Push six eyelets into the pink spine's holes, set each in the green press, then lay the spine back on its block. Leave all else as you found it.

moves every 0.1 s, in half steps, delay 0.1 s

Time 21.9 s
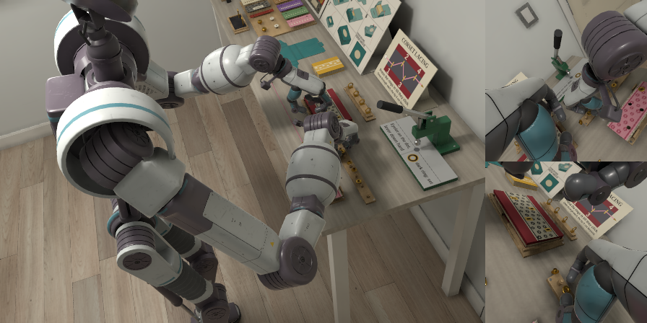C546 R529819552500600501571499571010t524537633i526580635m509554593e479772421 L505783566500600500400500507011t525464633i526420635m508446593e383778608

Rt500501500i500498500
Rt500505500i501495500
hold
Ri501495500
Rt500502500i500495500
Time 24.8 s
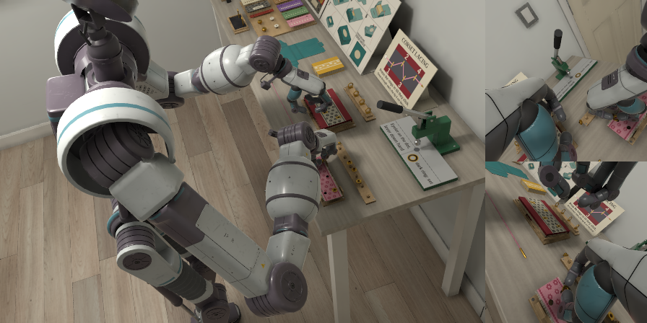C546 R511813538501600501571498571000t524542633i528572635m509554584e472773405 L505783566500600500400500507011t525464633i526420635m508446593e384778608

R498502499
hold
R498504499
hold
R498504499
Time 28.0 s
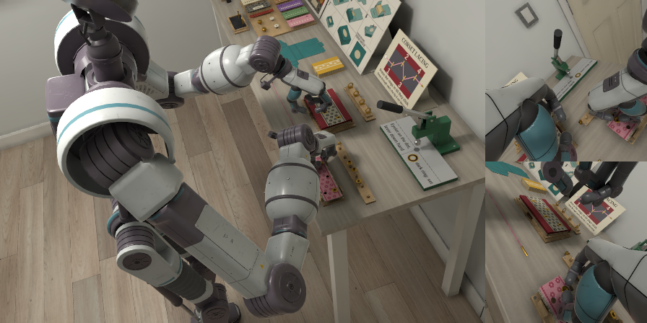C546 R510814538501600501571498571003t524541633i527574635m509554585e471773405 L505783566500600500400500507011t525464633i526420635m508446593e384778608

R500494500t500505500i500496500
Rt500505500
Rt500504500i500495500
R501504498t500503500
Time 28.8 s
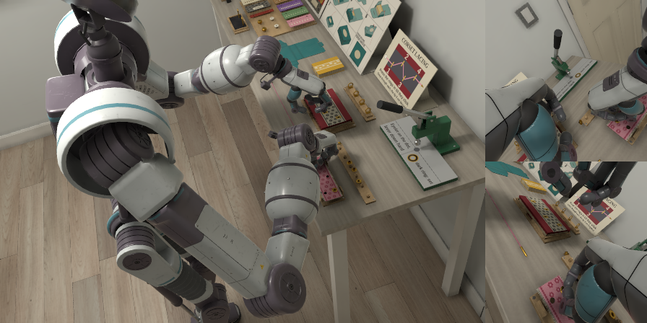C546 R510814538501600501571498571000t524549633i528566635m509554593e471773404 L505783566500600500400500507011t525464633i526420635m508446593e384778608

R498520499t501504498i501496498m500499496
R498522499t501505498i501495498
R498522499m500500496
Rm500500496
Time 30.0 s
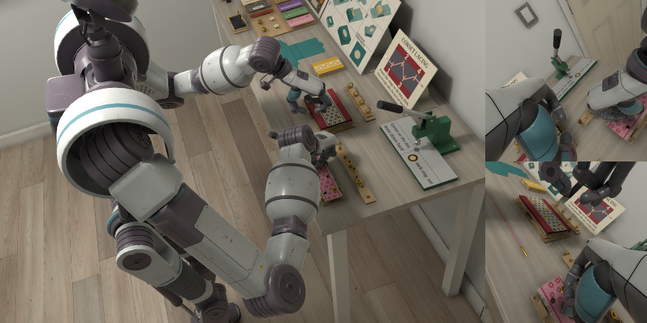C546 R510814538501600501571499571000t524549632i528565634m509554580e471774404 L505783566500600500400500507011t525464633i526420635m508446593e383778608

R524454481t500490502i498512501m500500510
R553474456t500488501i498514501m500500511
R575494437499500502500i498511501m500501508e523458447
R585504428
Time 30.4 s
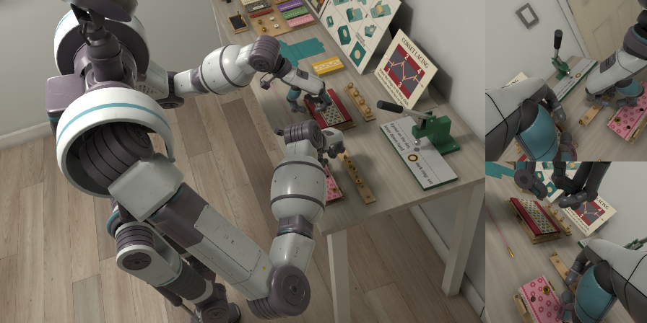C546 R520808530501600501570498571008t524538633i526579635m509554592e475768398 L505783566500600500400500507011t525464633i526420635m508446593e384778608

R585506430499500502500
R574514436
R556520453497500501500
R528530477
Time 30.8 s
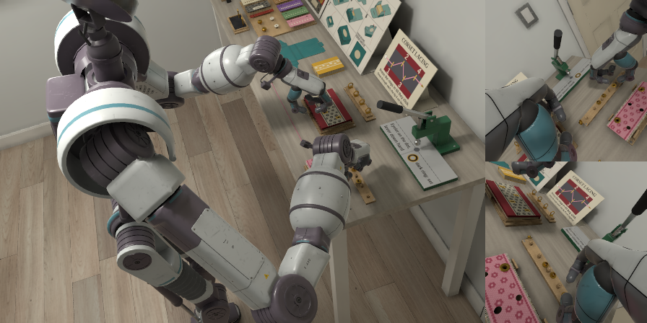C546 R536810517500600500570500571010t524537633i526580635m509555593e477761389 L505783566500600500400500507011t525464633i526420635m508446593e384778608

R508530495500500500500
hold
R500504500
hold
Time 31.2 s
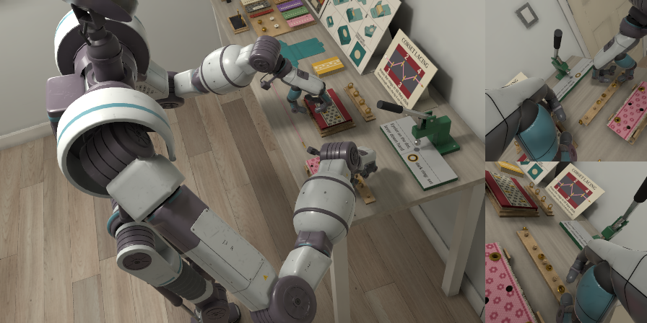C546 R537814516500600500570500571010t524537633i526580635m509555593e477762389 L505782566500600500400500507011t525464633i526420635m508446593e384778608

hold
hold
R500506504
R503514510
R502518511
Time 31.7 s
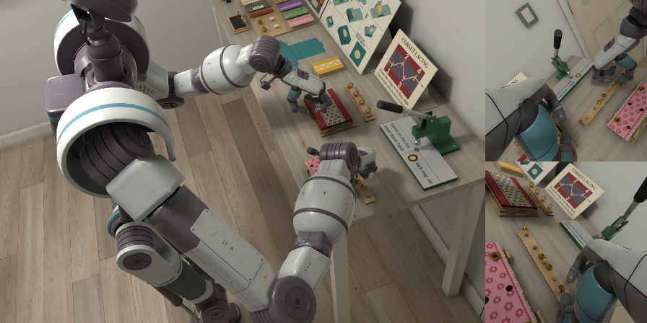C546 R537815517500600500570500571010t524537633i526580635m509555593e476762390 L505783566500600500400500507011t525464633i526420635m508446593e384778608

R503516508
R500514504
R499512502
hold
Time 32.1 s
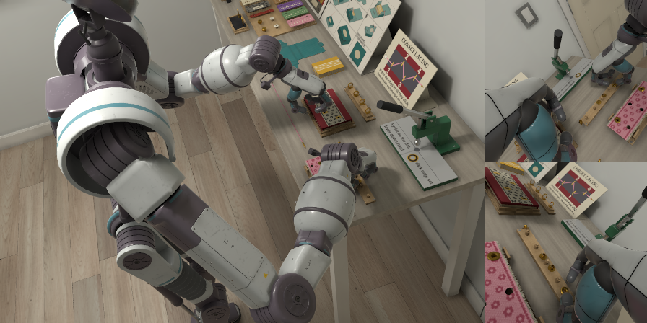C546 R537818518500600500570500571010t524537633i526580635m509555593e476764392 L505783566500600500400500507011t525464633i526420635m508446593e384778608

hold
Rt500504500i500498500
Rt500507500i500495500
hold
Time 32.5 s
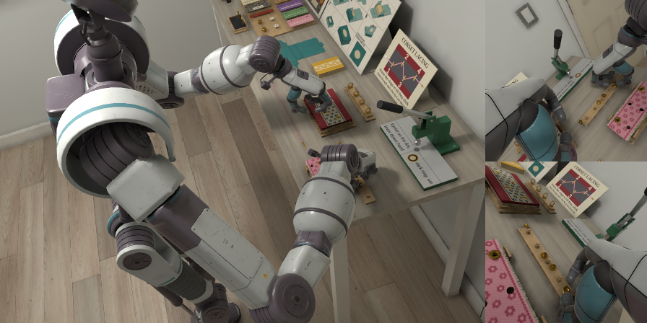C546 R537818518500600500570500571006t524540634i526578635m509555593e476764392 L505783566500600500400500507011t525464633i526420635m508446593e384778608

Rt500503500i500495500
Rt500501500i500495500
Rt500501500i500495500
Rt500499499i500499499
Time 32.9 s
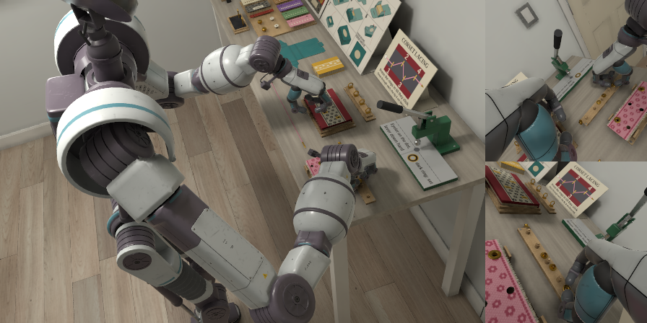C546 R537818518500600500570500571001t524543634i527573636m509555593e476764392 L505783566500600500400500507011t525464633i526420635m508446593e383778608

Rt501501498i501498498m500500498
Rt501502498m500499496
Rt501504499i501497499
Ri500497499m500500496
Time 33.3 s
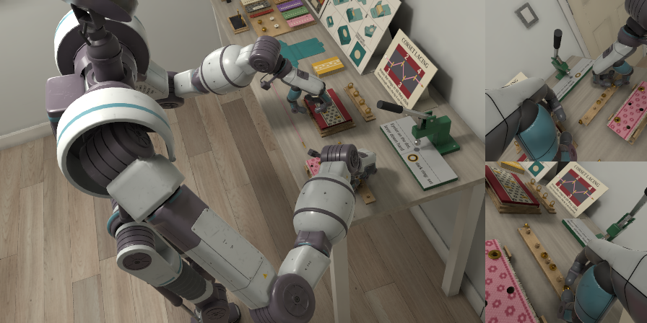C546 R537818518500600500570500571000t524543633i527573635m509554590e476764392 L505783566500600500400500507011t525464633i526420635m508446593e383778608

Rt500503499m500500496
hold
R500498500m500500497
R500482500
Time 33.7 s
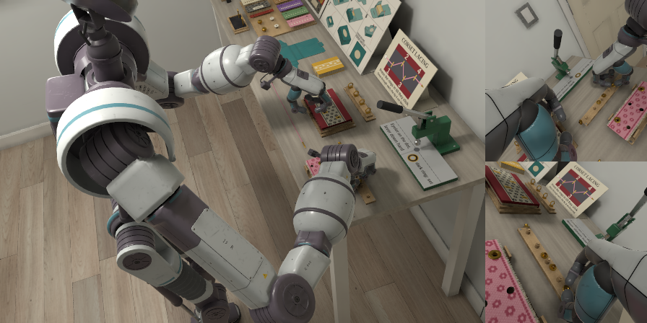C546 R537818518500600500570500571000t524543633i527573635m509554585e476764392 L505783566500600500400500507011t525464633i526420635m508446593e383778608

R497464497
R478456490e503484480
R453462482500500500500e491488467
R428478470501500498500e473496453
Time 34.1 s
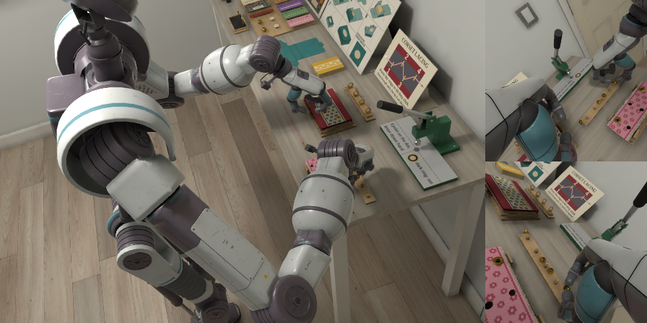C546 R533810516501600500571499571000t524543633i527573635m509554584e476761388 L505783566500600500400500507011t525464633i526420635m508446593e383778608

R409492463e457502445
R407498463502502501500e452502445
R418500467502502501500e456502453
R446514479e468504471
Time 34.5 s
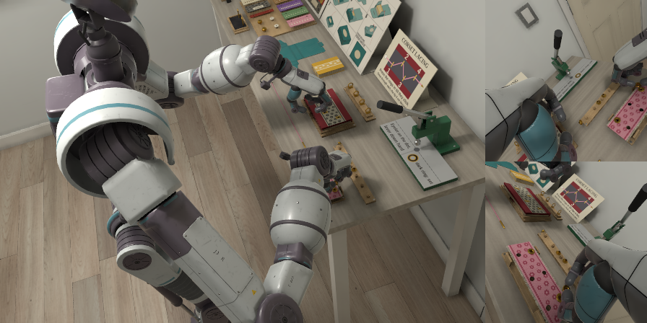C546 R514809509502600502571498570000t524543633i527573635m509554584e466762377 L505783566500600500400500507011t525464633i526420635m508446593e383778608

R476522491e483504487
R494516498
hold
hold
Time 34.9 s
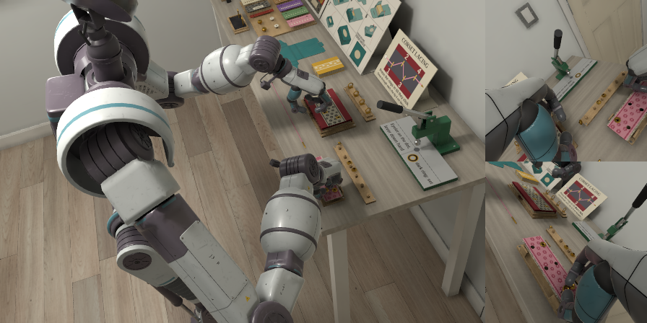C546 R511813507501600502571498570000t524543633i527573635m509554584e464762375 L505783566500600500400500507011t525464633i526420635m508446593e383778608

hold
R497502501
R496504500
R496506499
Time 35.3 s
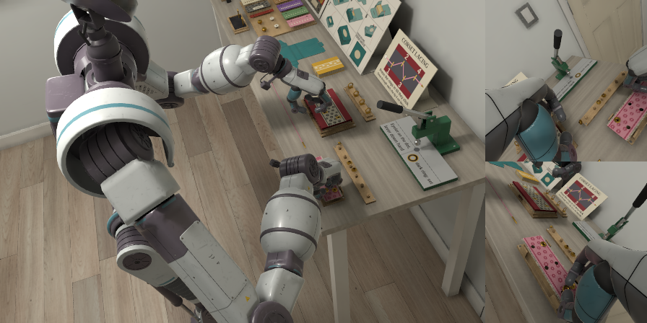C546 R511813507501600502571498570000t524543633i527573635m509554584e464762375 L505783566500600500400500507011t525464633i526420635m508446593e383778608

hold
R498504499
R498504499
R500504500
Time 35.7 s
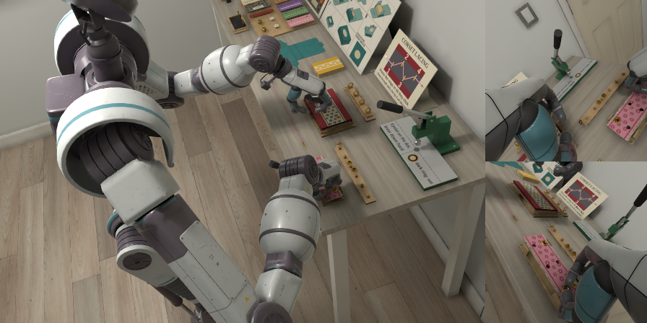C546 R510814507501600502571498570000t524543633i527573635m509554584e463763375 L505783566500600500400500507011t525464633i526420635m508446593e383778608

R500504500
hold
R500502500
R500502500
R500504500
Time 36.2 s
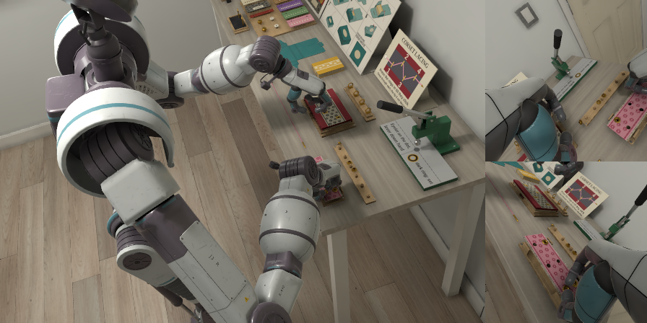C546 R510814507501600502571498570000t524543633i527573635m509554584e463763375 L505783566500600500400500507011t525464633i526420635m508446593e383778608

R500504500
R500504500
R500504500
R500504500
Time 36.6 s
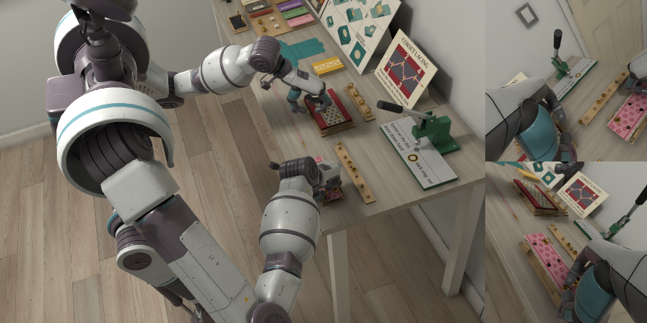C546 R510815507501600502571498570000t524543633i527573635m509554584e463763375 L505783566500600500400500507011t525464633i526420635m508446593e383778608

R500500500
hold
hold
hold
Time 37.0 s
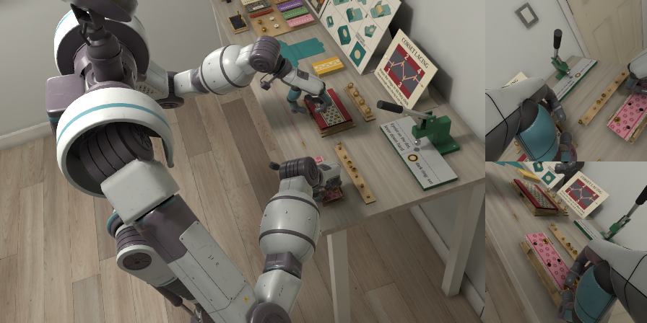C546 R510815507501600502571498570000t524543633i527573635m509554584e463763375 L505783566500600500400500507011t525464633i526420635m508446593e383778608

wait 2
Ri500498499
Rt500501500i500499500
Rt500499500i500501500
R500498500
R500496500t500498500i500502500
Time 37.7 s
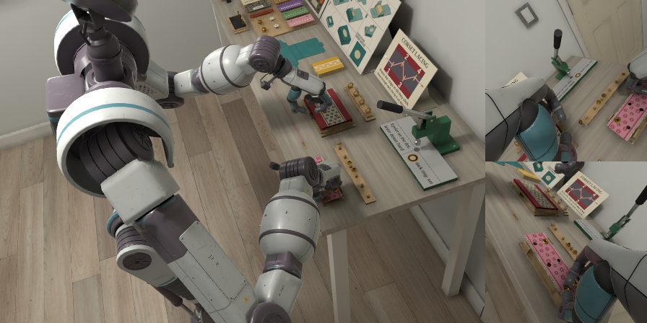C546 R510815507501600502571498570001t524542633i527573635m509554584e463763375 L505783566500600500400500507011t525464633i526420635m508446593e383778608

R500494500
R500492500t500503500i500498500m499500509
R500494500t500506500i500495500
R500496500
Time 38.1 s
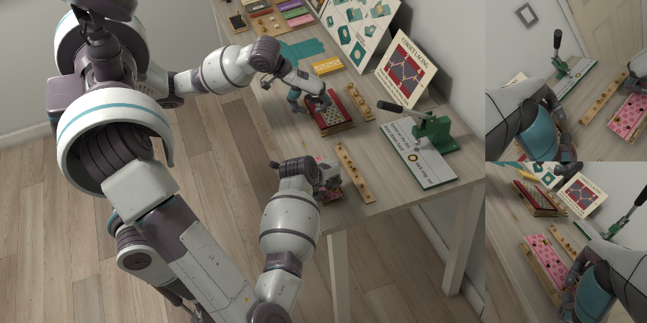C546 R510814507501600502571498570000t524543633i527573635m508554589e463763375 L505783566500600500400500507011t525464633i526420635m508446593e383778608

Rt500504500i500495500
R503502499t500503500i500495500
R501506498t500503500
R501508498t500504500i500497500
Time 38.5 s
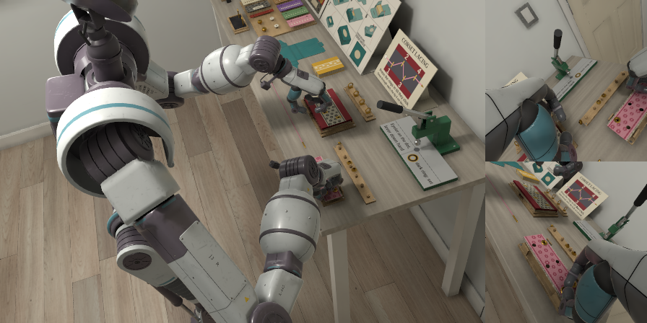C546 R511814507501600502571498570000t524548633i527567636m508554593e463763375 L505783566500600500400500507011t525464633i526420635m508446593e383778608

R500512500t500501499i500498499
R500516500t501501499i501497499m500500497
R498518499t501503498i501496498m501500496
R498522499t501505498i501495498m501500496
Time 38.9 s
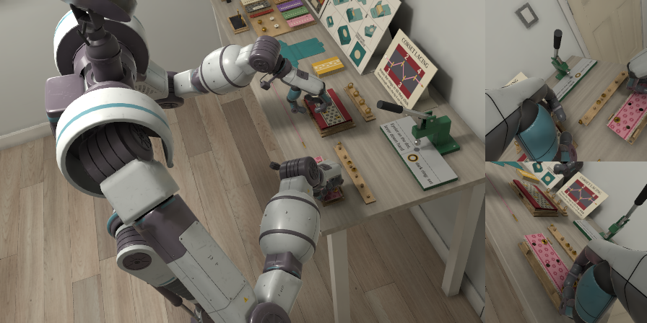C546 R511815507501600502571498570000t524549632i528565634m508554590e463763375 L505783566500600500400500507011t525464633i526420635m508446593e383778608

R498522499m500500496
Rm500500496
Rm500500496
hold
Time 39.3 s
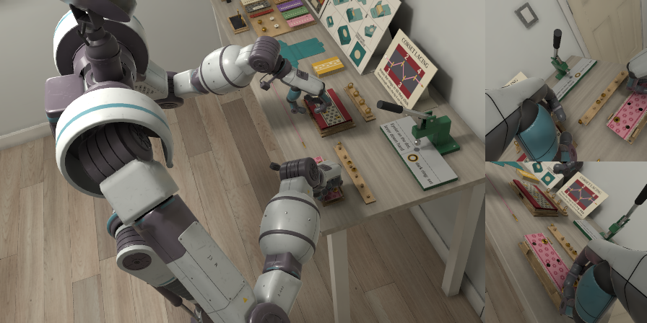C546 R511815507501600502571497570000t524549632i528565633m509554585e463763375 L504783566500600500400500507011t525464633i526420635m508446593e383778608

Rm500500496
R499520497498500499500
Rm500500496
hold
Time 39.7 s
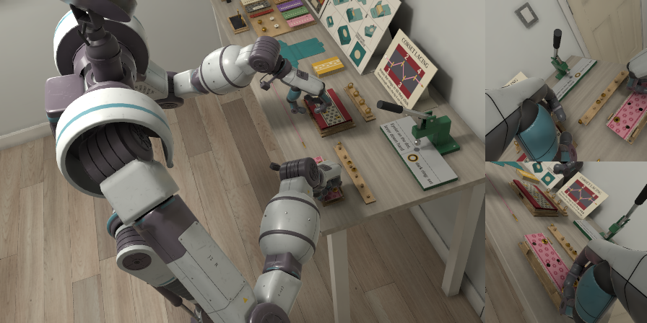C546 R511815507502600502571497570000t524549632i528565633m509554581e463763375 L504783566500600500400500507011t525464633i526420635m508446593e383778608

R498518499m500501498 L507502498
R498506499 L520516486500504500500
R499490497m500501499 L535532470500506500500
R501464498500500500500t501499500i500501500m500500503 L548546458500508500500
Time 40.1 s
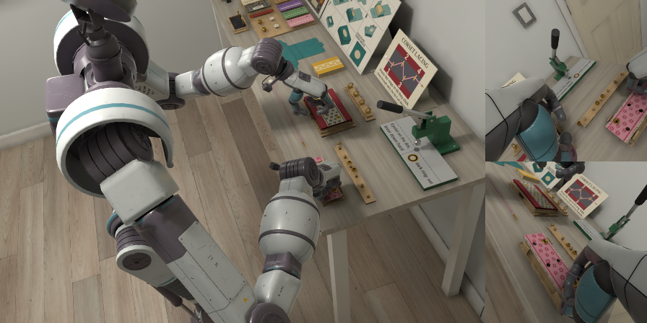C546 R510815507501600502571498570000t524549632i528565634m509555579e463763375 L508787563500600500400500510011t525464633i526420635m508446593e386779606

R512442496506500500500t500492502i498510501m500500507 L555550450500510500500
R534442485516498502500t500488501i498515501m500499513 L556556449501510498500
R554452471526494506500t500489501m500499510 L557560447501510498500
R569454466534494506500m500500506 L557562445500510500500
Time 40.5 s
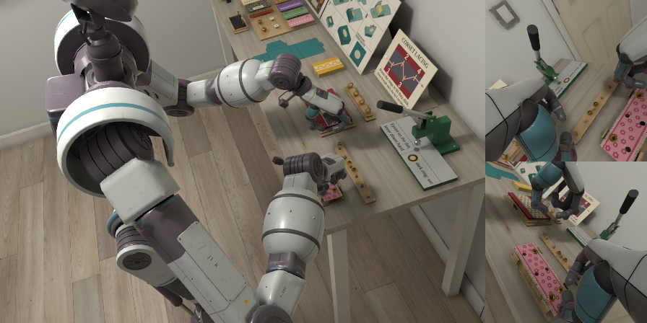C546 R517803505500599512570491571007t524539634i526578635m509554591e465756368 L520798552500600500401500517011t525464633i526420635m508446593e395783598

R574456464538494506500t500497500 L558560449500510500500
R574460464538494506500 L546562458499508497500
R573462466538494506500 L532558472499506497500
R563466470536496505500 L514546486
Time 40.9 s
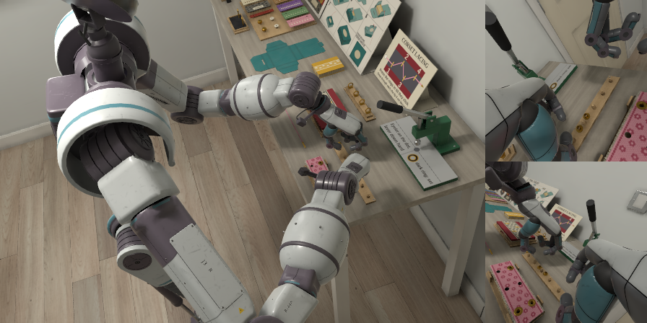C546 R532793498495593537567475570011t524536634i526580636m509555592e465744357 L530810543499600500403499523011t525464633i526420635m508446593e403785591

R555470474534496506500 L503532497
R540482479532496506500 L498524499
R525492486530496505500e491496490
R512502490528496504500e469538503
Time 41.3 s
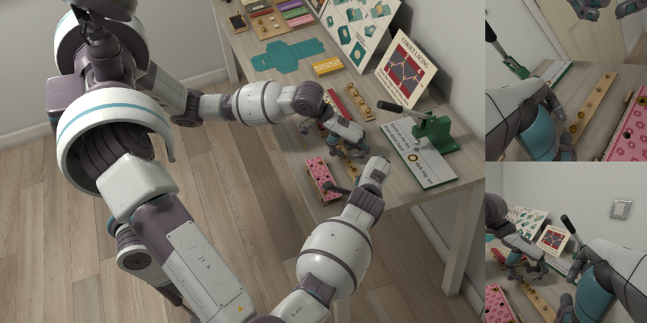C546 R540788495491582557566462565011t524536634i526580636m509555592e467736353 L531815543500600500403500523011t525464633i526420635m508446593e402785590

R506506496532496506500
R503508497536496505500
R501510498538496506500
R501512496538496506500
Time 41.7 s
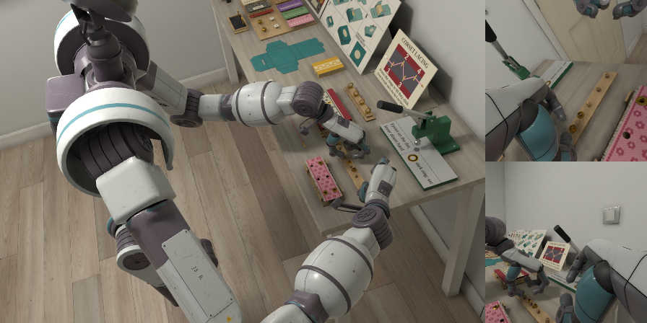C546 R541788495486565575566450556011t524536634i526580636m509555592e454755359 L531815543500600500403500523011t525464633i526420635m508446593e402786590

R501510496538496506500
R501512498538494506500
R500512500538494506500e459574574
R500512500538494506500e470564574
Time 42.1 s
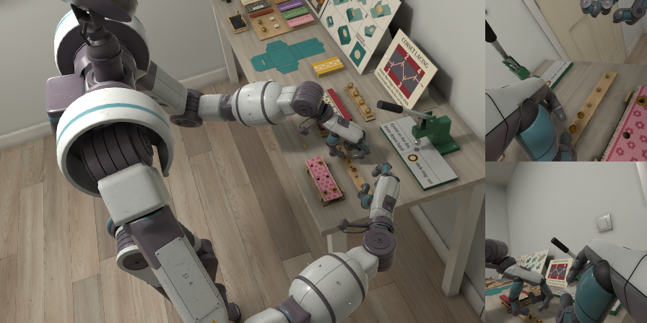C546 R541788494481541589566438543011t524536634i526580636m509555592e443773373 L531815543500600500403500523011t525464633i526420635m508446593e402785590

R500510500538494506500
R499512502538494506500e475558589
R499510502536494505500e476556596
R499510504533494504500e481548595
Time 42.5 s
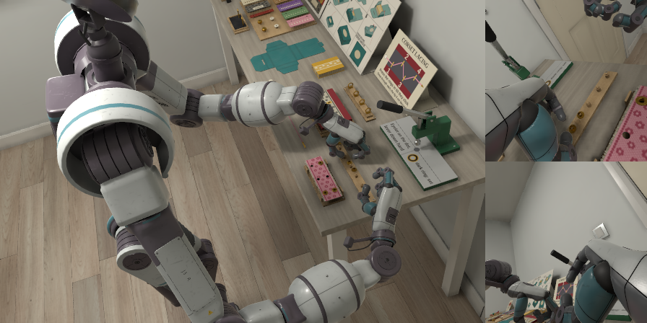C546 R542789494476515596567431527011t524536634i526580636m509555592e438785390 L531815543500600500403500523011t525464633i526420635m508446593e402785590

R499510504526496504500e487536579
R499506504520496503500e494522560
hold
R500502500504498501500
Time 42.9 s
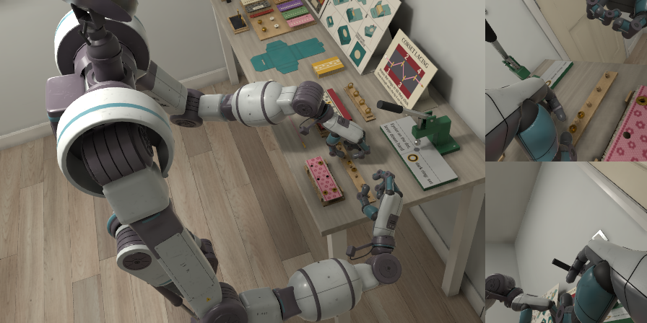C546 R541790494474501597568429519011t524536634i526580636m509555592e436790403 L531815543500600500403500523011t525464633i526420635m508446593e402785590

hold
hold
L500502500
L504506495
L507512488
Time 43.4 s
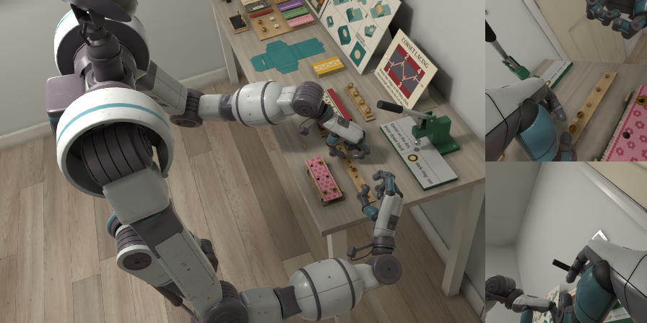C546 R541790494474500596568429519011t524536634i526580636m509555592e436790403 L531815543500600500403500523011t525464633i526420635m508446593e402786590

L506516489
L501516496
L500514500
L500512500
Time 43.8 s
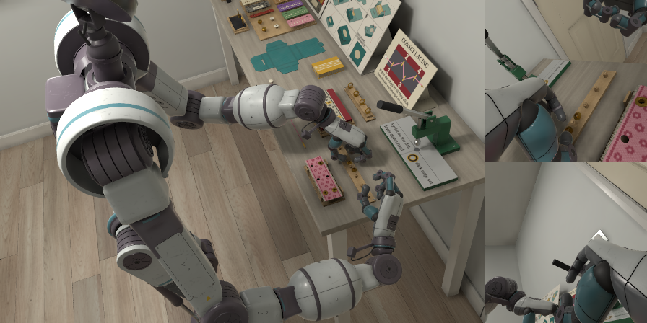C546 R541790494474500596568429519011t524536634i526580636m509555592e436790403 L532818541500600500403500523011t525464633i526420635m508446593e402786588

L500512500
L500510500
L500508500
hold
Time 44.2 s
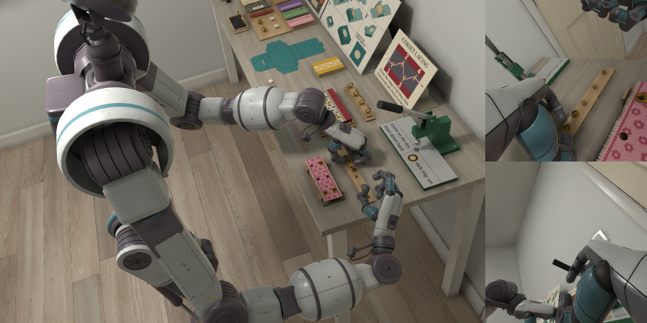C546 R541790494474500596568429519011t524536634i526580636m509555592e436790403 L532820541500600500403500523011t525464633i526420635m508446593e402786588

hold
Lt500499501i500501501
L500504500t500496501i500504501
Li500505500
Li500500499
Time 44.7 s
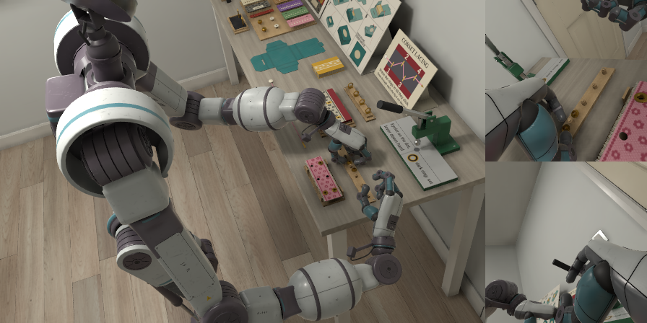C546 R541790494474500596568429519011t524536634i526580636m509555592e436790403 L532820541500600500403500523007t524461633i526421636m508446593e402786588

Lt500498500
L497502501t500498500
hold
L500502500t500497501
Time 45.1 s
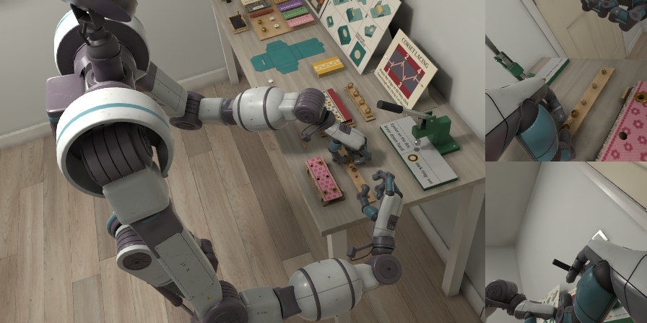C546 R541790494474500596568429519011t524536634i526580636m509555592e436790403 L532820541500600500403500523006t524459633i526419635m508446593e401786588

hold
hold
Lt500498500
Lt500498500
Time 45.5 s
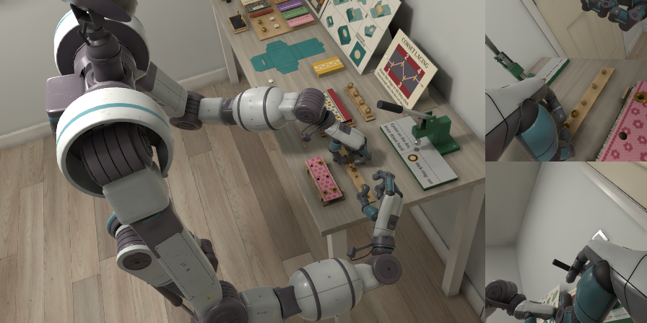C546 R541790494474500596568429519011t524536634i526580636m509555592e436790403 L532820541500600500403500523003t524457633i526419635m508446593e401786588

hold
Lt500498500
hold
Lt500498500
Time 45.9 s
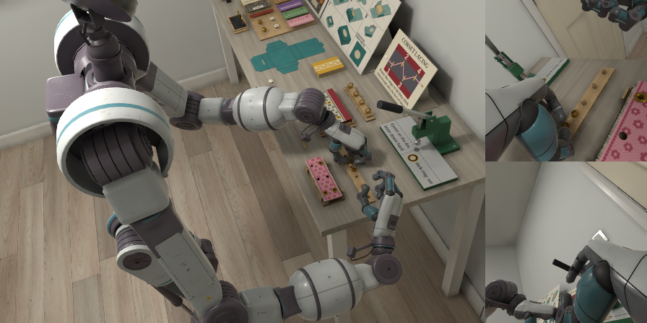C546 R541790494474500596568429519011t524536634i526580636m509555592e436790403 L532820541500600500403500523001t524455633i526420635m508446593e401786588

Lt500498500
hold
Lt500498500
hold
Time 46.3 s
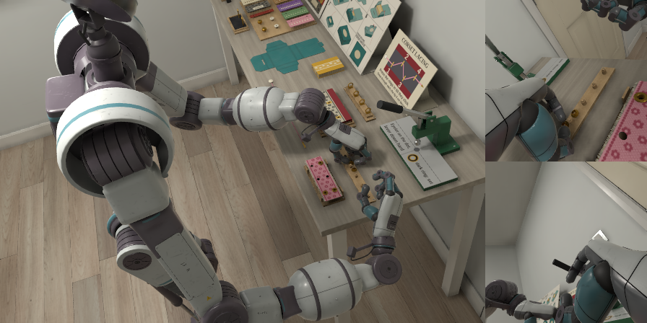C546 R541790494474500596568429519011t524536634i526580636m509555592e436790403 L532820541500600500403500523000t524453633i526420635m508446593e401786588

hold
Lt500498500
hold
hold
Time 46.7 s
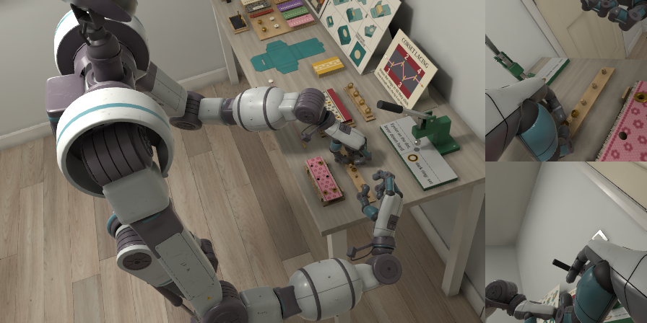C546 R541790494474500596568429519011t524536634i526580636m509555592e436790403 L532820541500600500403500523000t524451633i526420635m508446593e401786588

Lt500498501
hold
Lt500502500
Lt500501499i500503499m500500498
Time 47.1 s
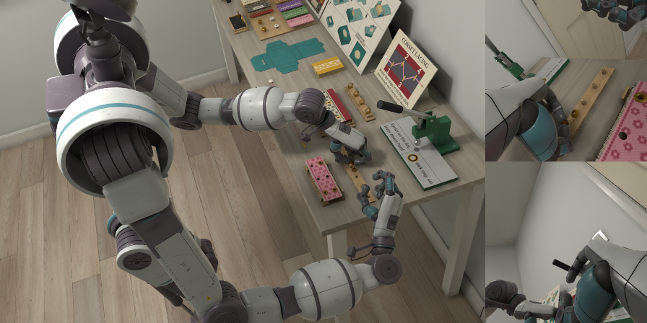C546 R541790494474500596568429519011t524536634i526580636m509555592e436790403 L532820541500600500403500523000t524450633i526419635m508446593e401786588

Lt501499498i501505498m500501496
L500502500i501505498
Lm500500496
Lt500500499i500503499m500500496
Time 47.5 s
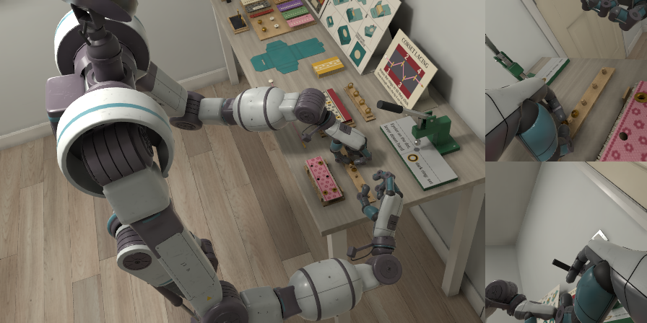C546 R541790494474500596568429519011t524536634i526580636m509555592e436790403 L532820541500600500403500523000t525451632i526420635m508446589e401786588

Lm501500496
Lm500500497
Lt500499500m500499497
L498498499t500498500
